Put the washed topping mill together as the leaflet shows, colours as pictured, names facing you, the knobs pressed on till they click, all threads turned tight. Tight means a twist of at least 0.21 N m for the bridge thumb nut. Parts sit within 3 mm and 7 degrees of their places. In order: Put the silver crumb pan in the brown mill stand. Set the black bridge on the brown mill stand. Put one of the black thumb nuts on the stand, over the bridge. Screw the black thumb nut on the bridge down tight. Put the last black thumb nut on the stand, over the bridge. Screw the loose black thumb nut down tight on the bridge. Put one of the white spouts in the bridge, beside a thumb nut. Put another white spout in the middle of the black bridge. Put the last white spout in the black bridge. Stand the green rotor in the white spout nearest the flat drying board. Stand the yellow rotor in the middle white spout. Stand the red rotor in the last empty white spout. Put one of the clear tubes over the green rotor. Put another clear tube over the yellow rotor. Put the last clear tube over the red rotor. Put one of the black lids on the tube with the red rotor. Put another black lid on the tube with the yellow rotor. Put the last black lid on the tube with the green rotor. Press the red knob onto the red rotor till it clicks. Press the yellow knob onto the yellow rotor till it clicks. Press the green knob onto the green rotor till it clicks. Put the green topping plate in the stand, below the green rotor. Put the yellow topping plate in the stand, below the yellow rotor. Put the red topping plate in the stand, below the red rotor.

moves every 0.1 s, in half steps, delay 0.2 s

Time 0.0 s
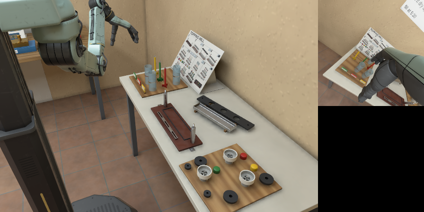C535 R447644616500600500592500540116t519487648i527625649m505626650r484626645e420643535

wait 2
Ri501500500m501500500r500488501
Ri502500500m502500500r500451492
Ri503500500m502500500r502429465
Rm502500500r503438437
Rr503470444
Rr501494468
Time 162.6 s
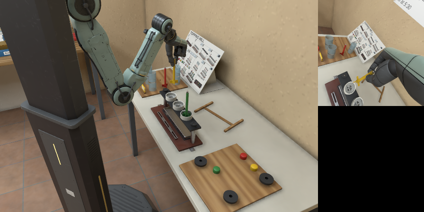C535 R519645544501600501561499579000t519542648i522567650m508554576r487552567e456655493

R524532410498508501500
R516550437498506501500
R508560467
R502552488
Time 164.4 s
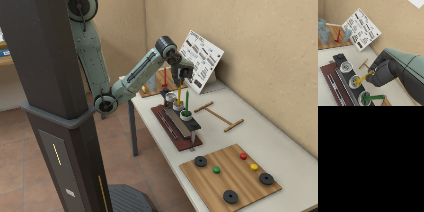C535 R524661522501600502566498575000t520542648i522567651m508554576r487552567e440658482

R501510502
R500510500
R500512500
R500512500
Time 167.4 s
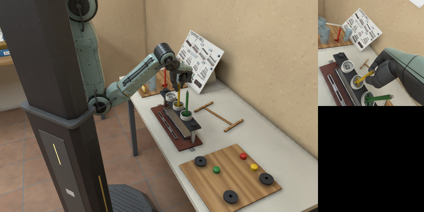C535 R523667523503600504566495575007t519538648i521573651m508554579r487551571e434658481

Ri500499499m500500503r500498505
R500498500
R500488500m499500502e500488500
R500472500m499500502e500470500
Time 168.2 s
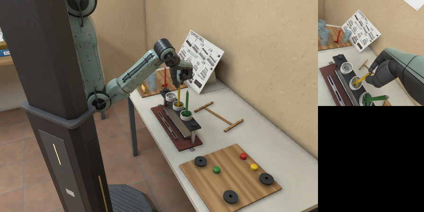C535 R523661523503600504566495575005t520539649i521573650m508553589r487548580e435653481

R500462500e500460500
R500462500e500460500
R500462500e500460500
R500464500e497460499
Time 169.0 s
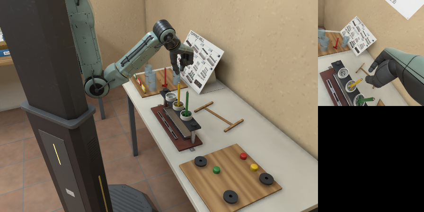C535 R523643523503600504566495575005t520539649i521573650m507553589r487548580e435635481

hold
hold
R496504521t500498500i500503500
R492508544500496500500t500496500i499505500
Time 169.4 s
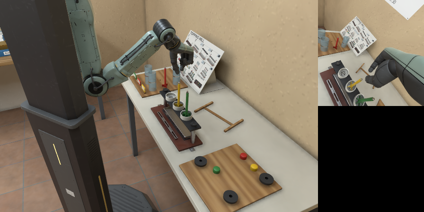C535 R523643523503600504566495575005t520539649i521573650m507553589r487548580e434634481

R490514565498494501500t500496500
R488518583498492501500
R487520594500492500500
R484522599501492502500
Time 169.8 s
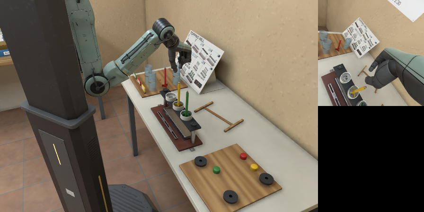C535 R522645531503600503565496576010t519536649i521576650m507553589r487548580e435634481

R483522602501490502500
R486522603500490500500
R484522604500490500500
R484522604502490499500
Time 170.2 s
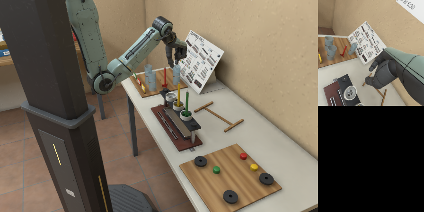C535 R518650555501600502558498581011t519535648i521577650m507553589r487548580e439634484

R484522604502490499500
R485522601500492500500
R484522604501492502500
R484524604503490501500
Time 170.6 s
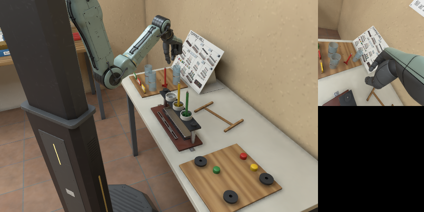C535 R515655578501600501552499585011t519535648i521577650m507553589r487548580e446633492

R486526603502490499500
R486530599500492500500
R486542592500492500500
R486554583502492499500
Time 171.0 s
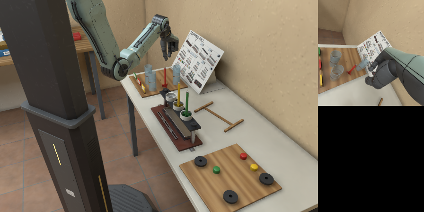C535 R511661600500600500546500589011t519535648i521577650m507553589r487548580e451630504

R491560558503494501500
R496562532
R499552513
R501536502
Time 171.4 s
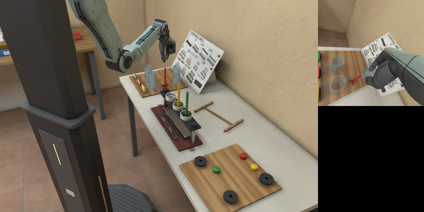C535 R509672615500600499542501591011t519535648i521577650m507553589r487548580e455626514

R501518497
hold
R502500499
hold
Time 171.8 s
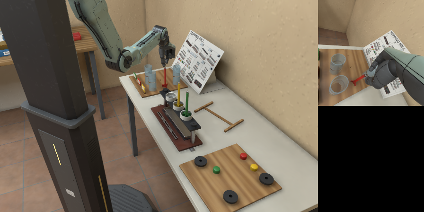C535 R508680617500600500542500591011t519535648i521577650m507553589r487548580e455626515

hold
R500500500
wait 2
R499520503
R498538505
R498548505
R498548505t500502500i500500501
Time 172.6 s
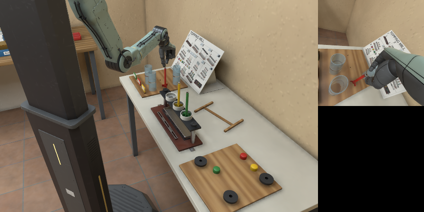C535 R509682617500600500542500591011t519535648i521577650m507553589r487548580e455626515

R499542503t500505500i500497500
R500530500i501496500
R499516498t500504500i501494500
Rt500504500
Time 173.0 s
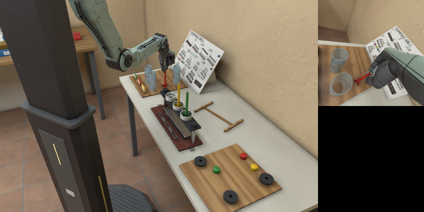C535 R508692618499600500542501591010t520537649i521577650m507553589r487548580e455625516

Ri500495500
Rt500504500i500494500
Rt500501500i500496500
Rt500504498i501496498r500500499
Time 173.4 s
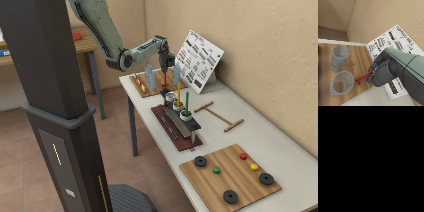C535 R508694618500600500542500591002t520542649i522571650m507553589r487548580e455625516

Rt501509497i502492496m501500496r500500497
Rt501513495i502489495r500500496
Rt501512496
Rm500500496r500500497
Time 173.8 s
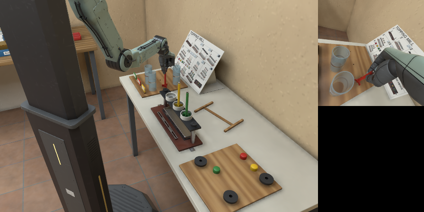C535 R508694618500600500542500591000t520542648i522569650m507553589r487548579e455626516

Rt501511497r500500497
Rm500500496r500500497
Rm500500496r500501497
Rr500501497
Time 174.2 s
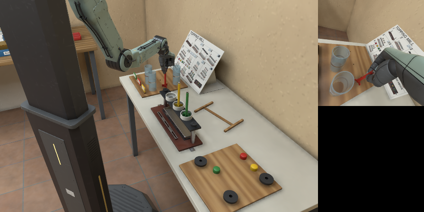C535 R508694618500600500542500591000t519543648i522569650m508553583r487548574e455626516

Rm500500497r500501497
R500496500m500500497r500501497
R500480500
R499460498t502511497m500501497r500501498
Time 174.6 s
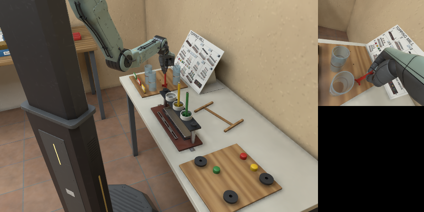C535 R508694618500600500542500591000t519543648i522569650m508553579r487549571e455626516

R501442491
R502430480499502498500
R505428459500504500500
R507430439498506501500
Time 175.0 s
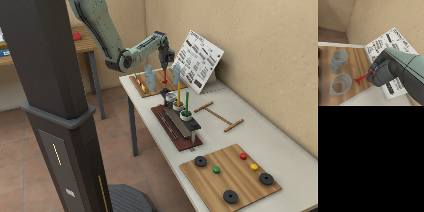C535 R508688618500600500542500591000t519543648i522569650m508554576r487551568e454626514

R507440422498508501500
R508450413498510501500
R509460406498512501500
R511466405498512501500
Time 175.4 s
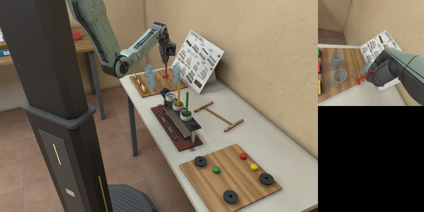C535 R509671605501600501546499589000t520543648i522569650m508554575r487551568e451629506

R510470403498510501500
R510470403496510502500
R510472403496512502500
R509472401498512501500
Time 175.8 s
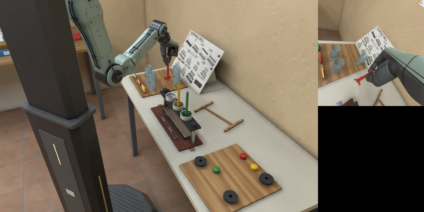C535 R511662584501600501553499585000t520543648i522569650m508554575r487551568e445633494

R509472401498510501500
R510472403498510501500
R510476403498512501500
R509486410498510501500
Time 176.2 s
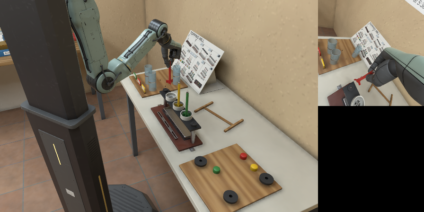C535 R513657566500600501559499580000t520543648i522569650m508554575r487551568e439634485

R506512431496508502500
R506534457
R504540479497502499500
R500534494
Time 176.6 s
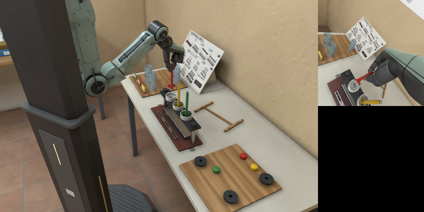C535 R515654544500600501566499575000t520543648i522569650m508554575r487551568e432634480

R500518500
hold
R500500500
hold
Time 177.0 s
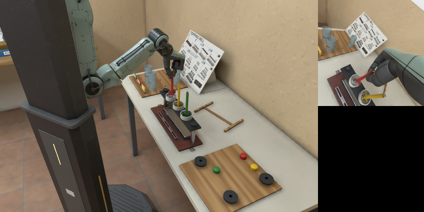C535 R516660542500600500566500575000t520543648i522569650m508554575r487551568e428634478

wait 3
R498500501
R495502504
R492504507
R492504507
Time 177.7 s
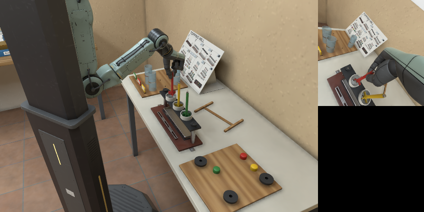C535 R515661542500600500566500575000t520543648i522569650m508554575r487551568e428634478

R493504505
R496506502
R500510500
R500510500
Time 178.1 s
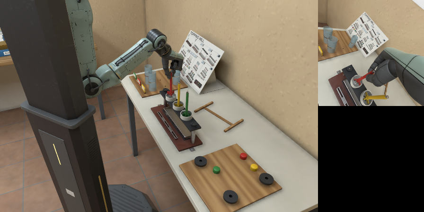C535 R514662543501600500566500575000t520543648i522569650m508554575r487551568e427634477

R500510500
R500510500
R500510500
R500510500
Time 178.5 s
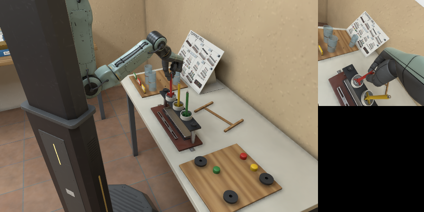C535 R514664543500600500566500575000t520543648i522569650m508554575r487551568e426634477

R500510500
R500510500
R500508500
hold
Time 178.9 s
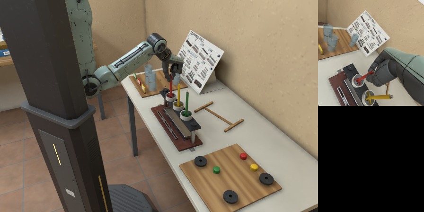C535 R514666543500600500566500575000t520543648i522569650m508554575r487551568e426634476

hold
Rt501506498i501495498
Rt499500500i500499500
Rt500499500i500501500
Rt500499500
Rt501499500i500501500
Rt501499500
Rt500497500i499503500
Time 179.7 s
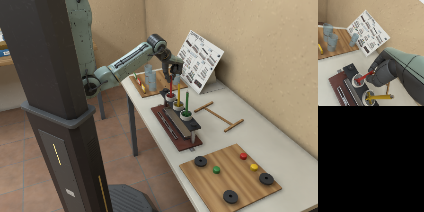C535 R514667543501600500566500575002t519542648i522571650m508554575r487551568e426634476

hold
Ri500502500m500500501r500500501
Rt500499500i500501500m500499506r500498506
Rt500499500i500501500m500499505r500497508
Rm500499509r500498508
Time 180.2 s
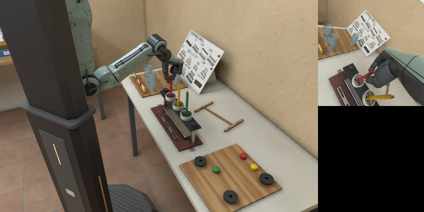C535 R514667543500600500566500575006t519539648i521574650m508554576r487551568e426634476

Rm500500504r500500506
hold
Rm499500503r500500503
Rt500498501i500503501r500500501
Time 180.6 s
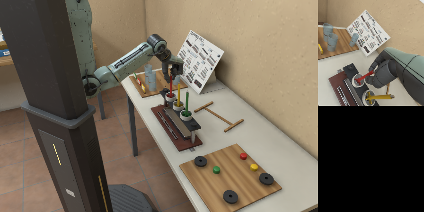C535 R514667543500600500566500575007t520538648i521575650m508553584r487548578e426634476

Rt500487503i500514503m499499514
Rt500470503i502527503m498515542
Rt500458500i505534501m498550559
Rt501465498i505534498m499568549
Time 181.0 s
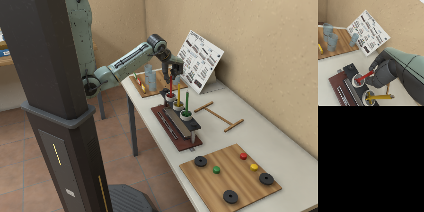C535 R514667543501600500566500575012t519535649i521579651m508552589r487548579e426634476

Rt500476496i507525496m502553522
Ri506514497m503531503
Rm502513499
hold
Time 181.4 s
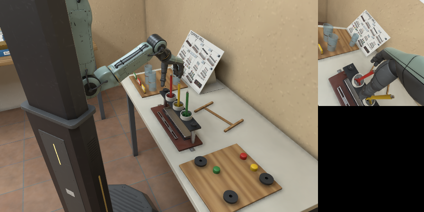C535 R514667543500600500566500575110t520490648i528623650m507616650r487548579e426634476

hold
R501484502
R500466504t500505501i500499500m500498500
R504462526t500509501i500496501m500495500
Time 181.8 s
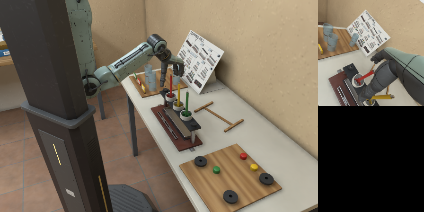C535 R514667543501600500566500575116t519487648i531625649m508626650r487548579e426634476

R510470556t500511501i500493501m500491501
R513488579t500511500i500491500m500490500
R514504593t500511500i500489500m500489500
R515514600t500511500i500490500m500489500
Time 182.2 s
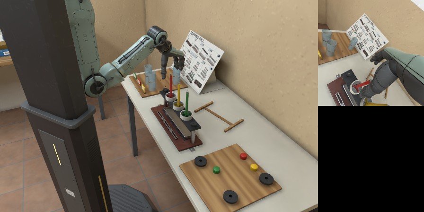C535 R515660552501600500566500575103t520497649i531619650m508619650r487548579e431634479

R515516600t500511500i500490500m500489500
R514516598i500490500m500489500
R514516598t500505500i500490500m500489500
R514518598t500503500i500496500m500495500
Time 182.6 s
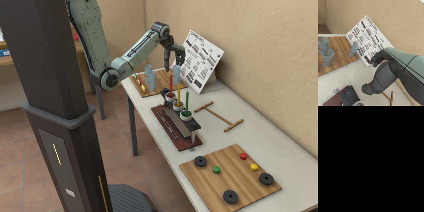C535 R518663573500600499566501575076t520511649i531606650m508606650r487548579e443633489

R514518598t500503500i500496500m500495500
R514518598t500503500i500496500
R517516599t500502500i500498500
R516518597t500499500
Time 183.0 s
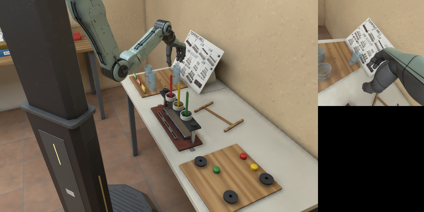C535 R521667595500600499566501575064t520515649i531599650m508597650r487548579e452630503

R516520597t499500500i500499500
R514528592t500505500i500497500m500497500r500500499
R512536583t500501500i500499500m500499500r500500501
R510546561m500501500
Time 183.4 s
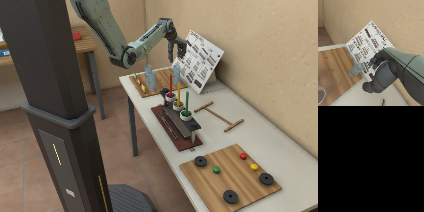C535 R525671616500600499566501575062t519516649i531596650m508596650r487548579e459623518

R507552538t500499500m500501500r500500501
R505550517m500501500
R503538503
R501522497i500499500
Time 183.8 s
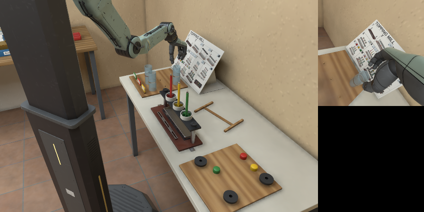C535 R526681628500600499566501575060t519517649i531596650m508595650r487548580e464616530

R501510497
hold
hold
hold
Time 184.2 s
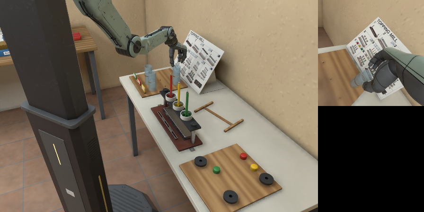C535 R527685629500600500566500575059t519517649i531595650m508595650r487548580e465615531

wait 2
R500514500
R499530498
R500538500
R500538500t500502500i500498500m500498500
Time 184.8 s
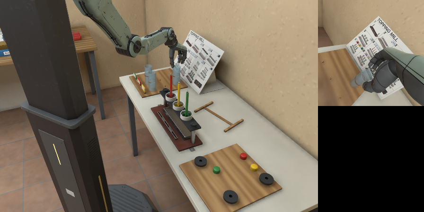C535 R527687628500600500566500575059t519517649i531595650m508595650r487548580e465615531

R499532498t500505500i500495500m500495500
R499524498i500495500
R500510500t500505500i500494500m500495500
R500502500t500504500i500494500m500495500
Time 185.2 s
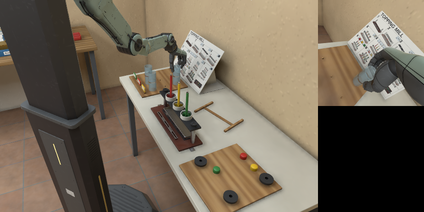C535 R527695628500600500566500575053t520520649i531592650m508592650r487548580e466614532

Rt500504500i500494500m500495500
Rt500499500i500499500m500495500
Rt500504499i499497499m500499499
Rt501513498i499493499m500496499r500500497
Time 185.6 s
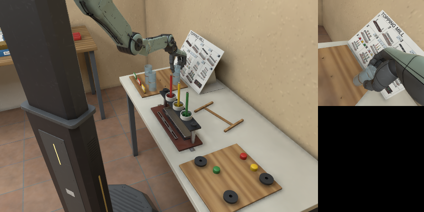C535 R527696628501600500566500575047t520522649i531588651m508588650r487548580e466614533

Rt502522496i499489498m500493498r500500496
Rt502523495i499488497m500491497
R500496500t502523495i499486497m500489497r500500496
R500478500
R501456497t501522495r500500497
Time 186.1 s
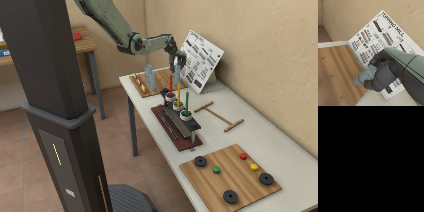C535 R527696628501600500566500575044t520524649i531587650m508587650r487548576e466614533

R502436488500502500500r500501497
R501424476
R501422461501504502500r500501497
R500428448499506503500
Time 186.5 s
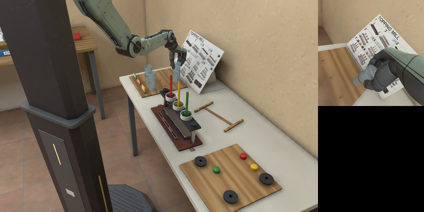C535 R527689628501600500567499575043t520524649i532586650m508586650r487549573e464616530

R501434435498506501500t502523495r500501497
R504436425498508501500
R504442414498510501500
R504446410498510501500r500501499
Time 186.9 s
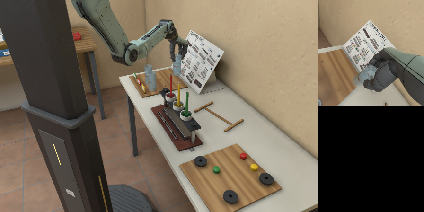C535 R527671616501600501570499572043t519524649i532586650m508586650r487550570e461622520

R503452408496508502500
R505454405496508502500
R505456405498510501500
R505458405498510501500
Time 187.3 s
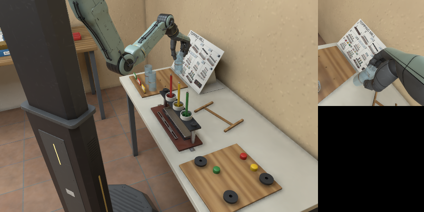C535 R528659597501600501574499567043t520524649i532586650m508586650r487551568e456627509

R504456403498510501500
R505456405498510501500
R505456405496510502500
R505456405496510502500
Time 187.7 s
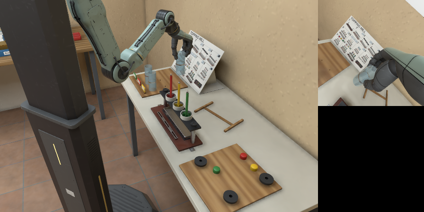C535 R529649576501600501579499561043t520524649i532586650m508586650r487551568e452631499

R505454405498510501500
R505456405498510501500
R505456405498510501500
R506456403496510502500
